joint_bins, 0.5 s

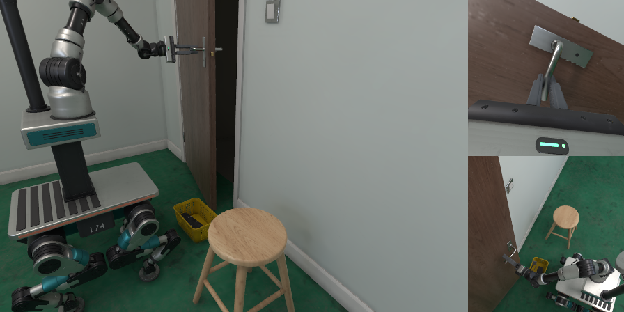R joints -48 33 -15 105 61 -57 45, 681 225 1013, 97 -22 0, -5 -23 -97, 16. Torso joints 24. Camera -41 -1198 1120, 52 74 -43, 82 -57 2

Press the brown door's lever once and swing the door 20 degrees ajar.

120 122 134 131 149 114 132 1 128
